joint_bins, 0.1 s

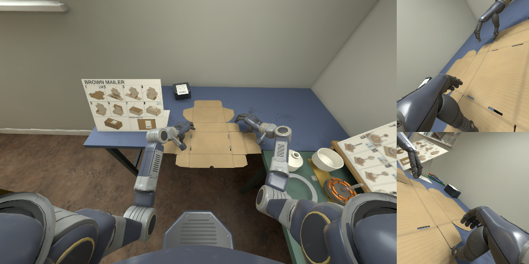R joints 24 27 1 63 65 -64 -78, 616 -249 825, 41 32 -85, 69 50 52, 56, tips 15 11 125, 21 82 125, 4 82 125, -12 83 122, -27 85 109. L joints -14 14 7 90 24 -59 -35, 544 63 822, 22 -12 -97, -78 58 -25, 96, tips 15 12 123, 21 -106 124, 4 -106 125, -12 -105 122, -28 -102 103. Torso joints 579. Base. Head 0 53. Camera 108 -1 1433, 61 0 -80, 0 -100 0

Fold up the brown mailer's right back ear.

129 142 130 101 140 119 106 149 128 128 128 128 128 128 128 128 128 128 128 128 128 128 128 125 133 124 124 127 119 125 255 128 128 128 128 128 128 128 128 128 128 128 128 128 128 128 128 128 128 128 128 128
